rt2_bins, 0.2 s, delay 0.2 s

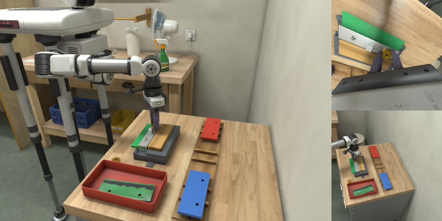R 621 -239 72, 1 1 -100, -65 76 0, 25. Base. Camera 923 -956 522, -30 84 -46, 94 33 -2

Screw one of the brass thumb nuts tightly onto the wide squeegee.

0 128 128 128 128 128 209 169 128 128 128
